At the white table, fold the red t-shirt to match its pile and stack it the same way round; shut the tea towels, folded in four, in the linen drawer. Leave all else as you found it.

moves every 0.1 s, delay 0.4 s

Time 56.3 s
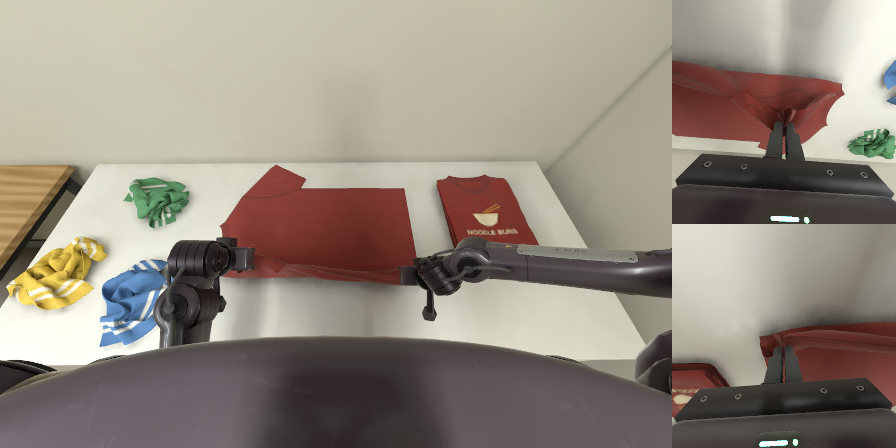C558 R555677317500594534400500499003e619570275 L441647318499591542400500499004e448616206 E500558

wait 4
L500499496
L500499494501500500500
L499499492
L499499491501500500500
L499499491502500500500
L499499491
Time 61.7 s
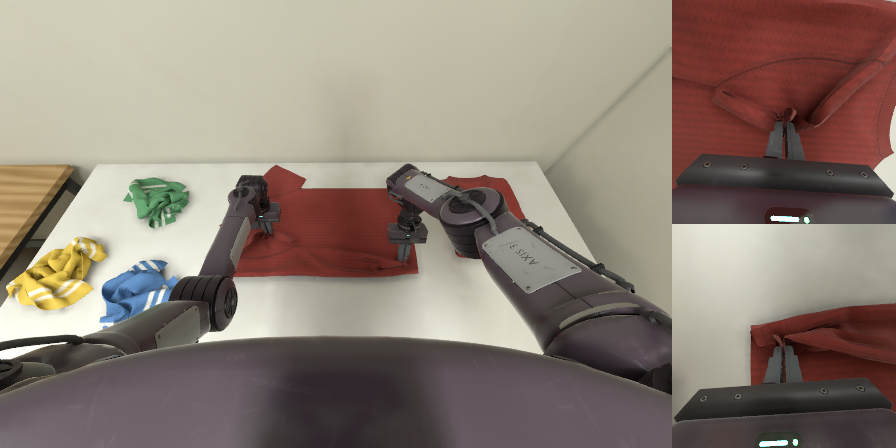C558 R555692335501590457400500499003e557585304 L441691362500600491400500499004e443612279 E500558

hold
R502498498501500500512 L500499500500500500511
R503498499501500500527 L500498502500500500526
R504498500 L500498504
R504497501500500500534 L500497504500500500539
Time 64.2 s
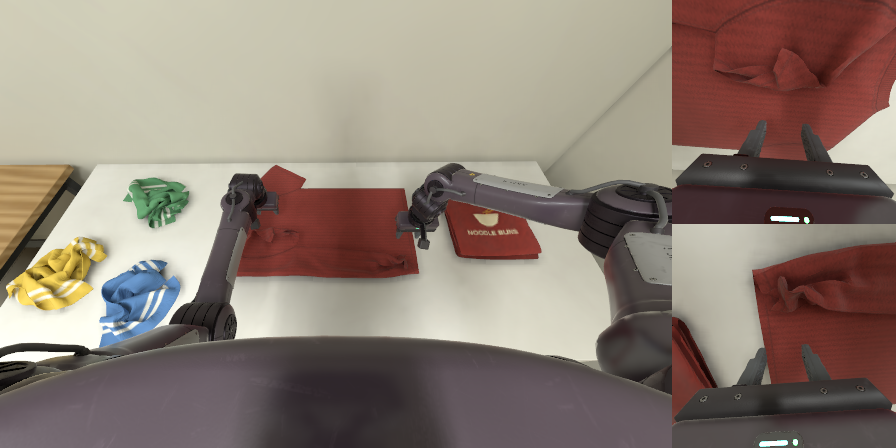C558 R558679352500599515400500499049e600571295 L441679375500595531400500499050e442617268 E500558

R501489510512500500500 L500489502510500500500
R500491508510500500500 L499492502508500500500
R500493506508500500500 L499494501506500500500
R500495504505500500500 L500495501504500500500
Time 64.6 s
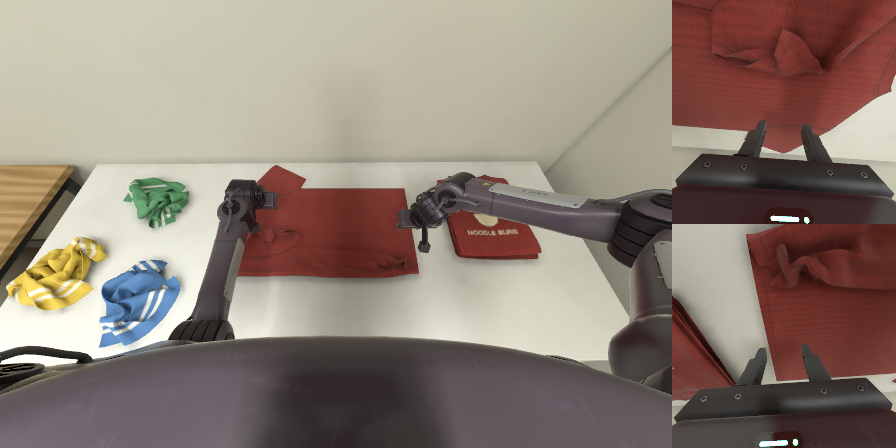C558 R559674358500593536400500499049e607570290 L441674378500588547400500499050e442620262 E500558

R500497501503500500500 L500497500502500500500
L500498499501500500500
hold
hold
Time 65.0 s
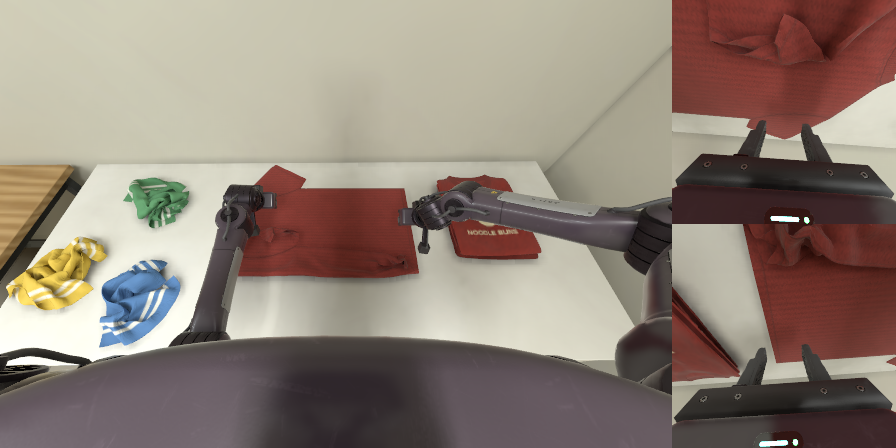C558 R559671362500587549400500500049e610569287 L441670379499583556400500499050e442621257 E500558

R499499495501500500500
R499499491503500500497
R498498486504500500500e506498494
R498497482506500500500e508496492
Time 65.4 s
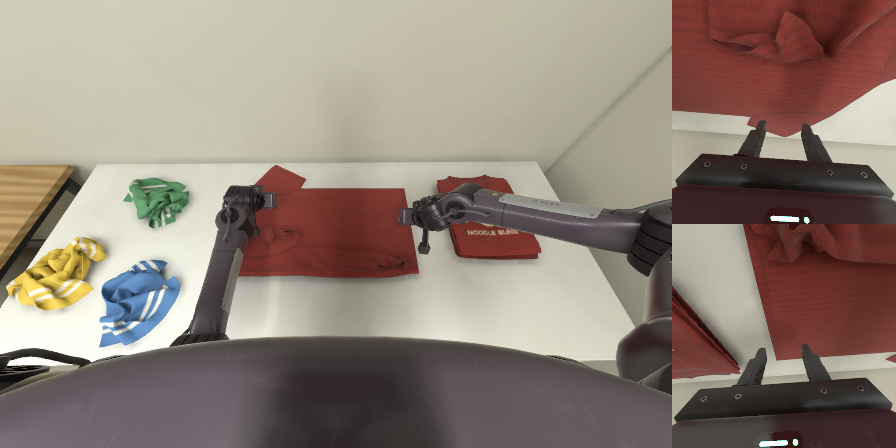C558 R559670362500587550400500500049e610569286 L441670379499582557400500499050e442622256 E500558

R498498478508500500500
R498499474509500500500 L499500499
R498500472509500500493
R498502472509500500500
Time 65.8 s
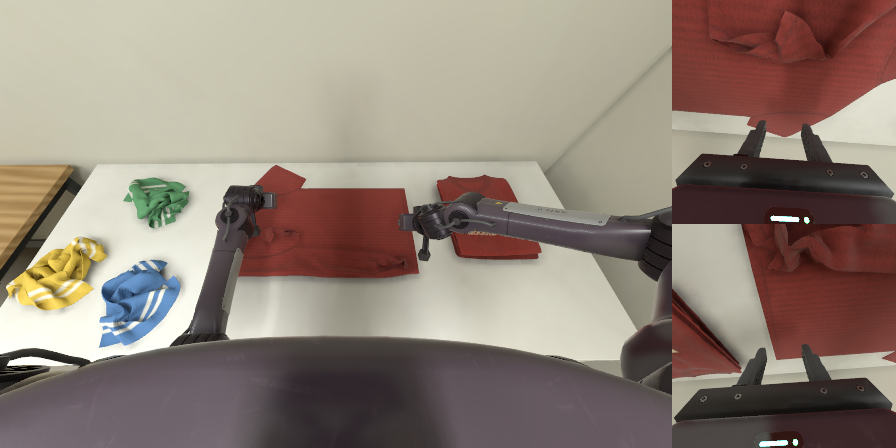C558 R559670358500584554400500500049e612569284 L441670379499582557400500499050e442622256 E500558

R498504472507500500500
R498506472505500500500
R497507473504500500500
R498509474504500500497e499512494
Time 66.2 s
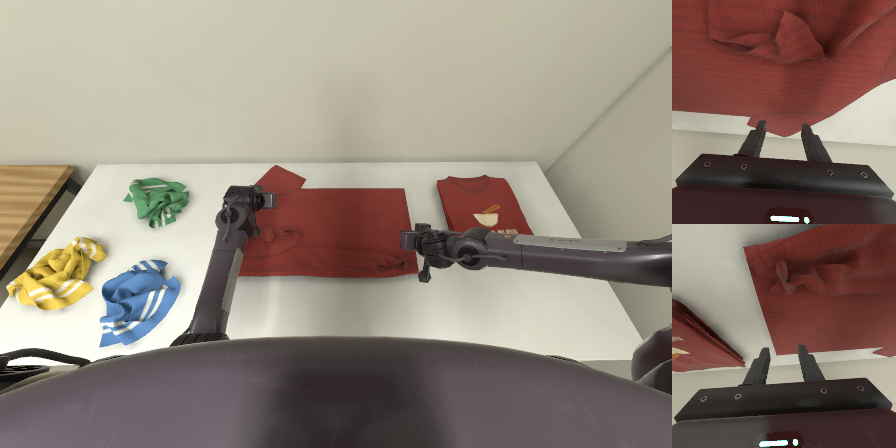C558 R558670347500577564400500500039e617569277 L441670379499582557400500499050e442622256 E500558

R497510473504500501500e499518489
R498510474504500500500e498518490
R498508477504500500500e497516492
R498506481503500500500e497514492
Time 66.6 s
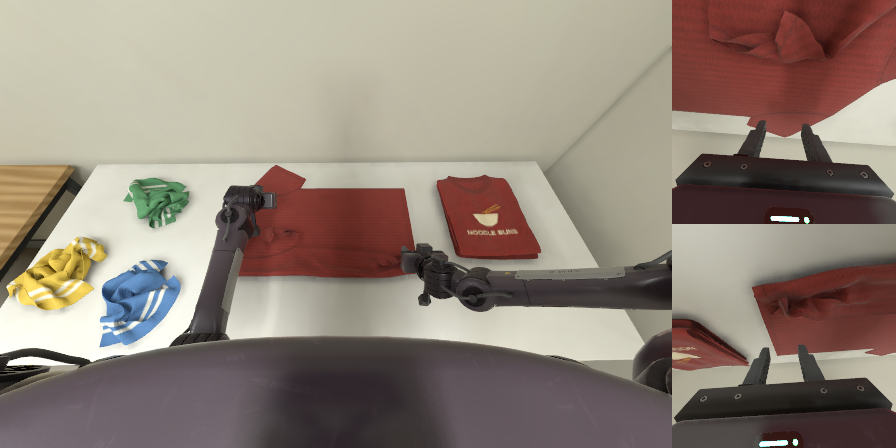C558 R558673335500572570400500500036e618572274 L441670379499582557400500499050e442622257 E500558

R499505486502500500500
R499503491
R499502495501500500500
hold
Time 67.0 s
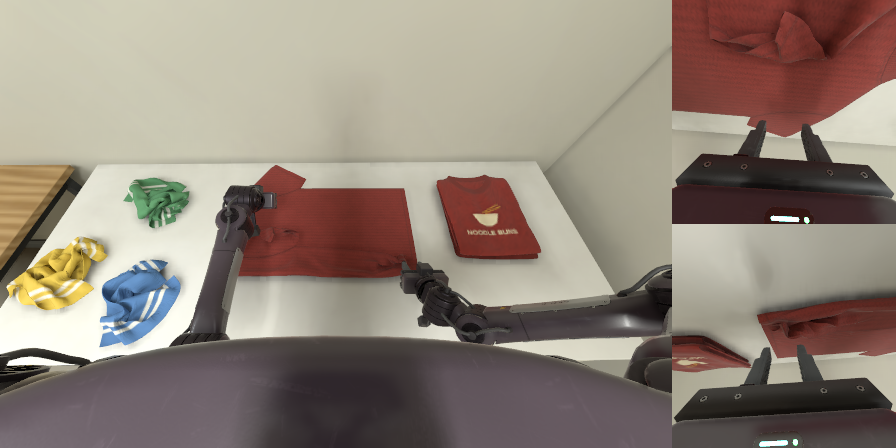C558 R557678325500568573400500499036e617579270 L441670379499582557400500499050e442622257 E500558

hold
hold
R496500499499500500496
R493502499497500500489
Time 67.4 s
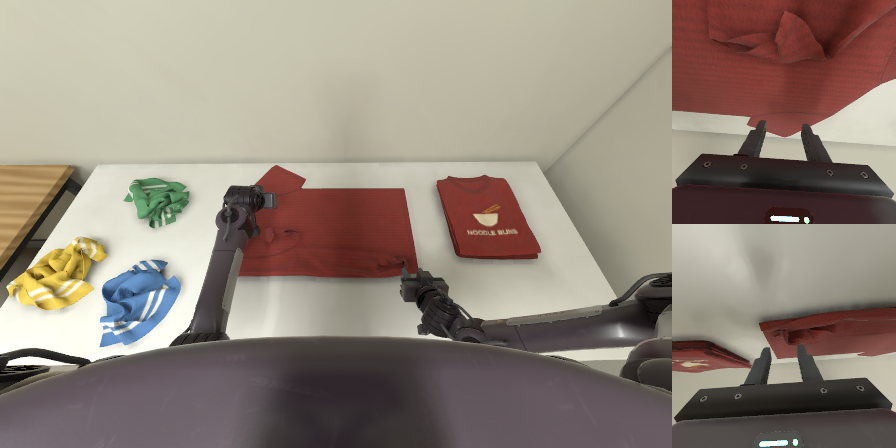C558 R557679322500567574400500499036e617582268 L441670379499582557400500499050e442622257 E500558

R489504499496500500500
R486505500495500500478
R482508500493500500500
R480509500492500500492
R480509500491500500500
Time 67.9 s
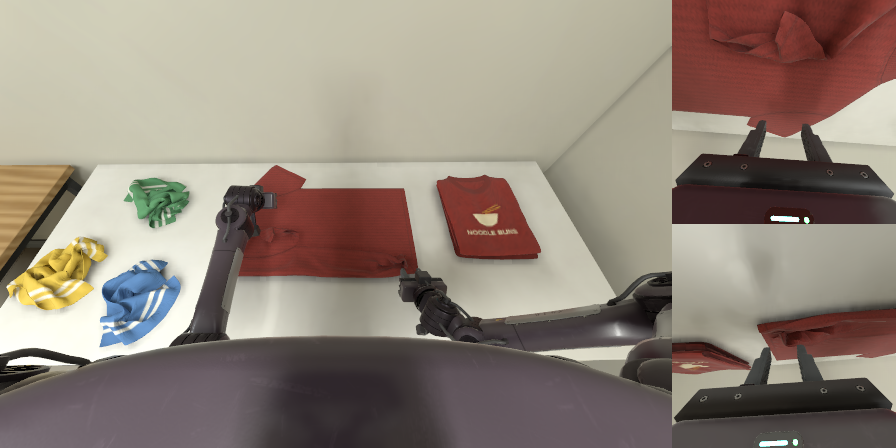C558 R556680322499569573400500499036e616583269 L441670379499582557400500499050e442622257 E500558

R480509502490500500495
R486509507489500500500
R492509510488499500500
R498507511489499500500
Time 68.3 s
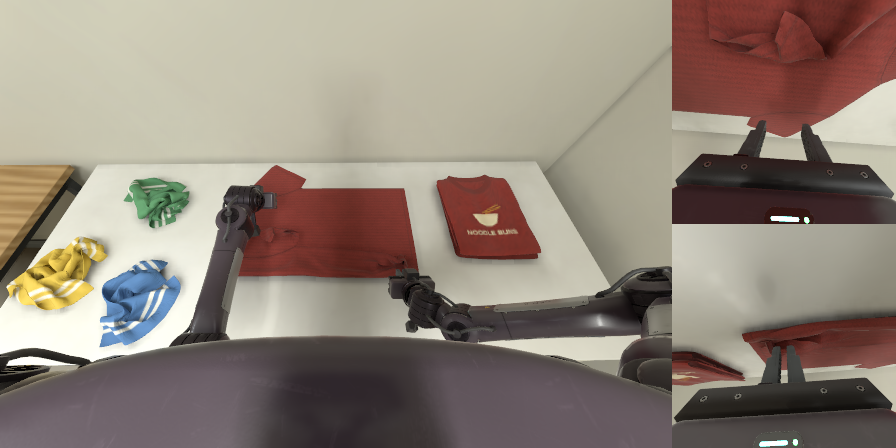C558 R549684322500575566400500499003e614585271 L441670379499582557400500499050e442622257 E500558

R501506510490500499500
R501504507492500499500
R501502505495500500500e495501507
hold
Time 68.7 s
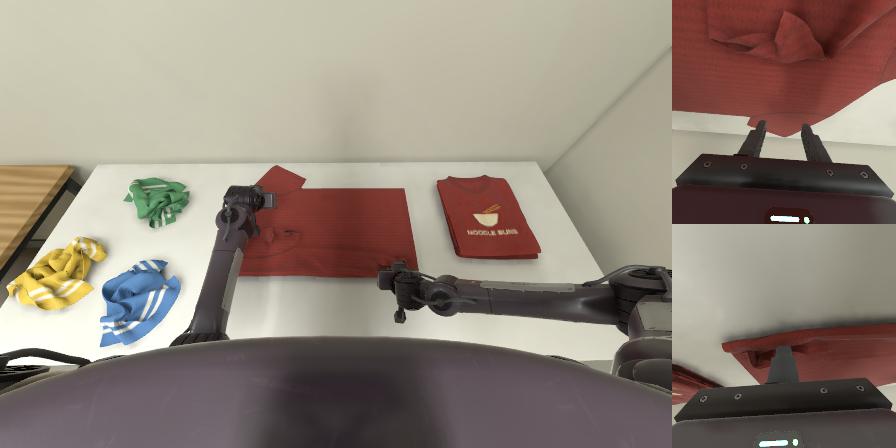C558 R542688325499585553400500499000e611588272 L441670379499582557400500499050e442622257 E500558

R500500500
hold
hold
R501500501498500500500
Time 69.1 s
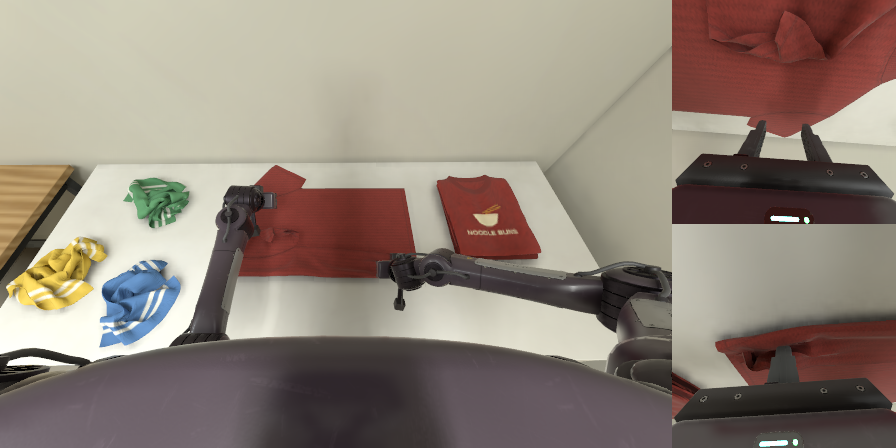C558 R543690329500590543400500500000e609589273 L441670379499582557400500499050e442622257 E500558

R502500503497500500500
R503500506495500500500
R504501508494500500500
R505500511492500500500
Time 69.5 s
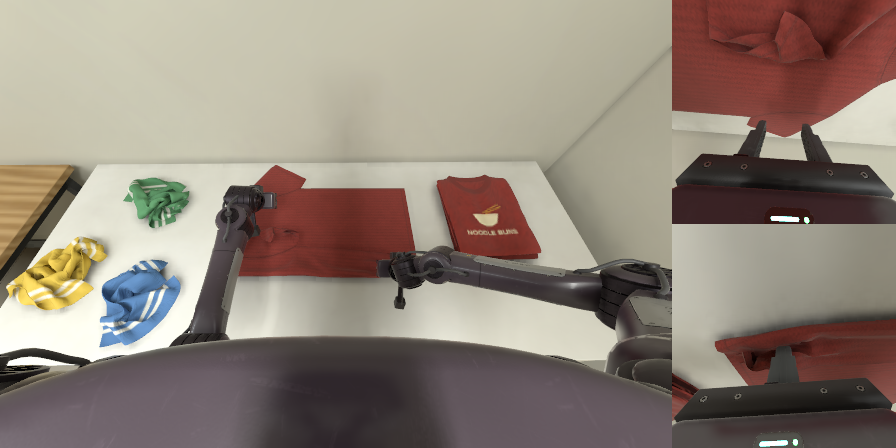C558 R543690329500591542400500499000e609589274 L441670379499582557400500499050e442622257 E500558

R506501513491500500500
R507501513490500499500
R508501511490500499500
R510500511491500500500
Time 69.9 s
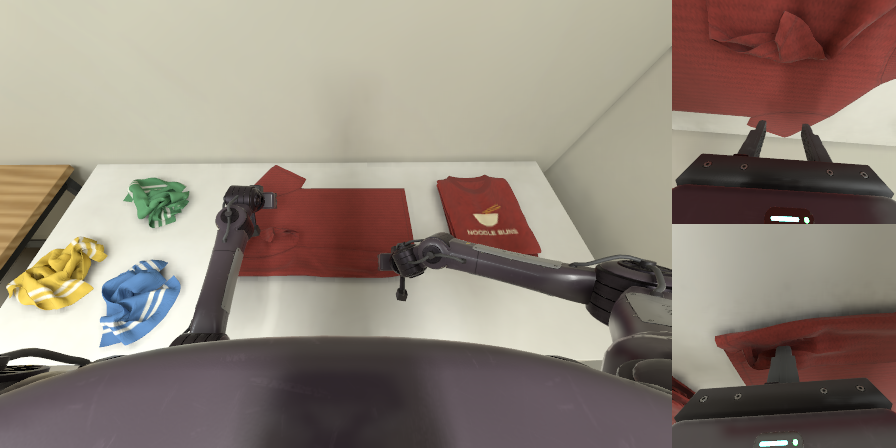C558 R545691333500594534400500499000e607589275 L441670379499582557400500499050e442622257 E500558

R512500511492500500500
R512500509492500500500
R513500509493500500500
R513501509493500500500
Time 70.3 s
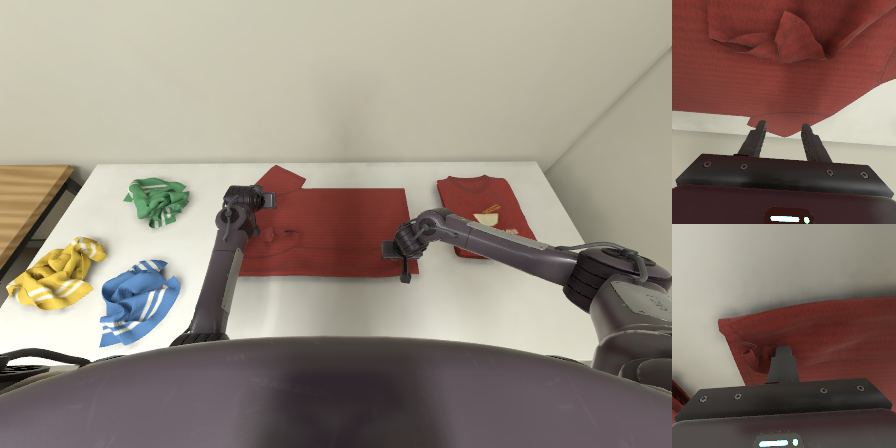C558 R548691339500598520400500500000e603590280 L441670379499582557400500499050e442622256 E500558

R513500509493500500500
R513500509493500500500
R513500509494500500500
R513500509496500499500
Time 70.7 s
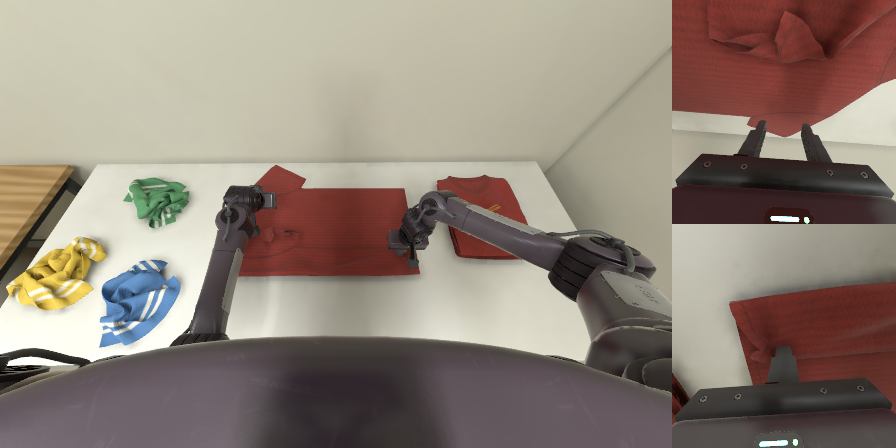C558 R554692343500600509400500500000e598590285 L441670379499582557400500499050e442622256 E500558

R513499509497500499500
R513499510497500500500
R514499510497500500500
R513498510498500500500
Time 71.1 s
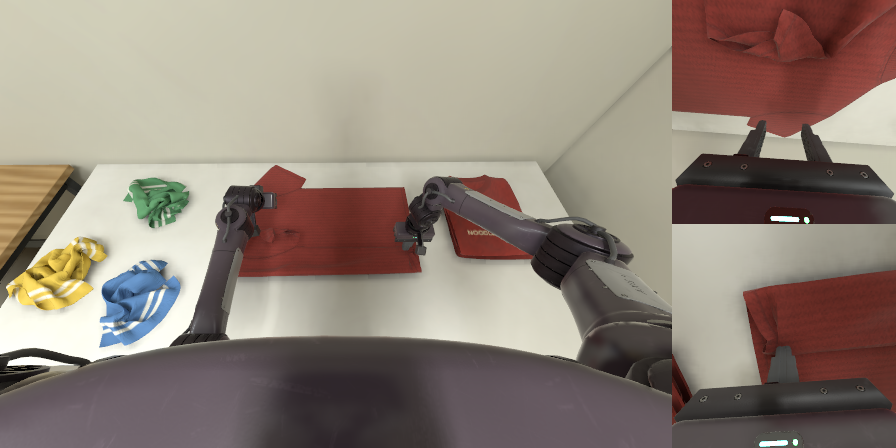C558 R560692347499600498400499500000e593589290 L441670379499582557400500499050e442622256 E500558

R512497510498500500500
R511495511500500499500
R509492510503500499500
R506489510506500500500
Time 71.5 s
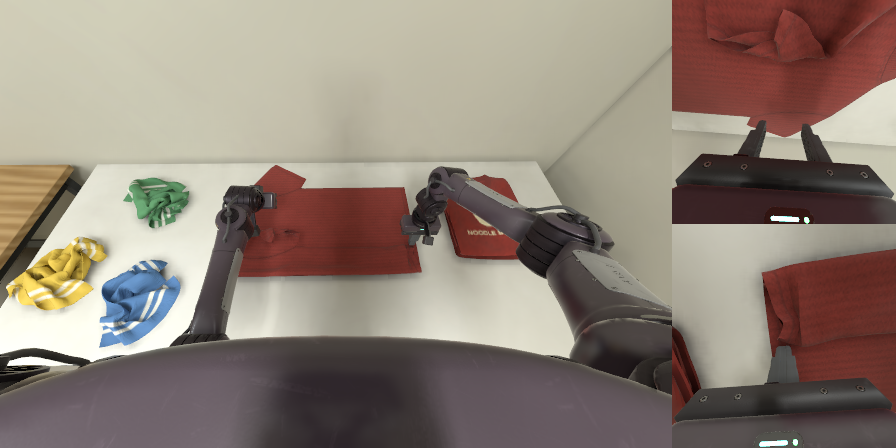C558 R566692352500600494400500500000e588587294 L441670379499582557400500499050e442622256 E500558

R504487510507500500511
R501487510509500500500
R499486510511500500521
R497486510512500500500e520494491
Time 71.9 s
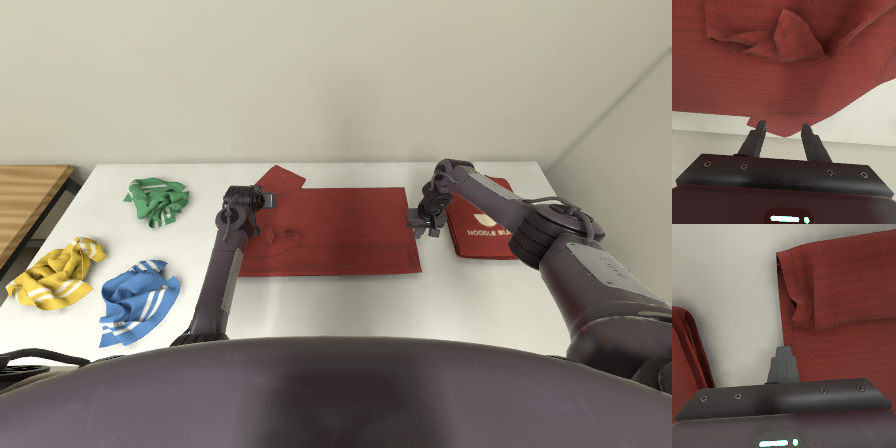C558 R570690358500600496400500499000e584586297 L441670379499582557400500499050e442622256 E500558

R495485510512500500527
R495485509511500500500
R495486509511500500510
R495486510511500500500
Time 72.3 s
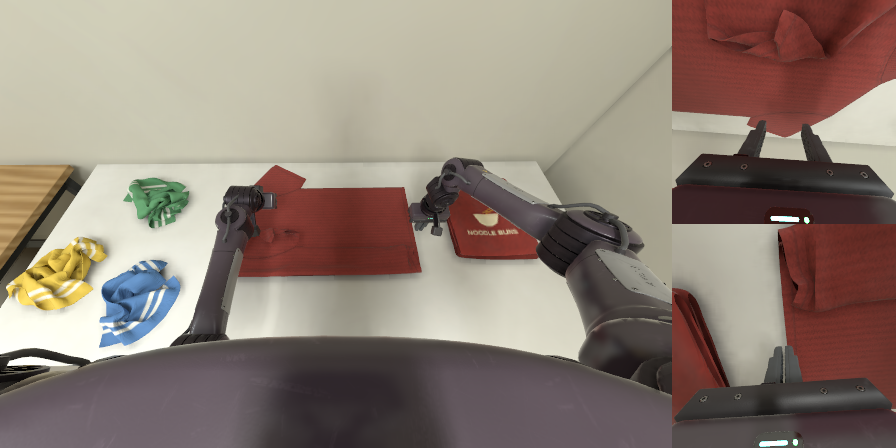C558 R571685363500599510400500499010e593584293 L441670379499582557400500499050e442622256 E500558

R495486510511500501506
R495488508510500501500
R496490506508500500504
R497492505506500500500
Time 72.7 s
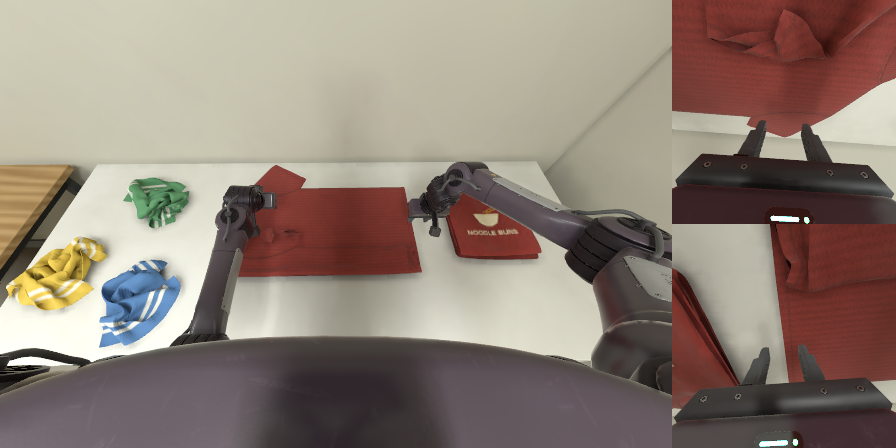C558 R568678368500596527400500499040e601582288 L441670379499582557400500499050e442622256 E500558

R498494503504500500500
hold
R499499499501500500500
hold
